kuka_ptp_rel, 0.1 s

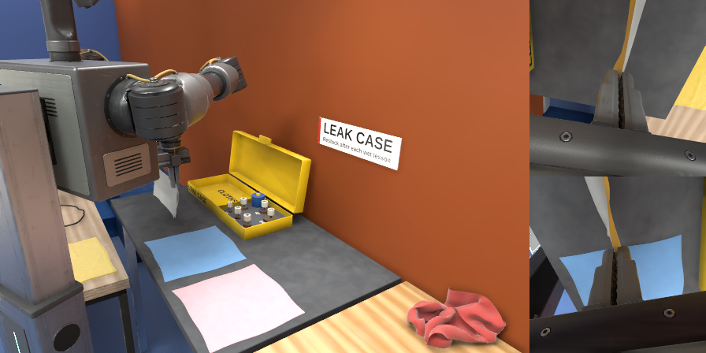R joints 97 -12 -109 97 -70 4 136, 407 66 964, 2 -1 -100, 89 -45 2, 2. L joints 101 34 -118 109 -66 1 47, 496 252 966, 2 -1 -100, -90 44 -2, 2. Torso joints 811. Base. Camera -450 -830 1427, 80 50 -34, 53 -85 1

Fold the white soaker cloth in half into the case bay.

R: PTP_REL {A1 1.06, A2 -0.13, A3 -0.32, A4 -1.91, A5 -0.84, A6 0.87, A7 -1.54}
R: GRIP(0.0)
L: PTP_REL {A1 0.32, A2 -0.17, A3 0.61, A4 -1.71, A5 0.50, A6 -0.16, A7 -1.29}
L: GRIP(0.0)
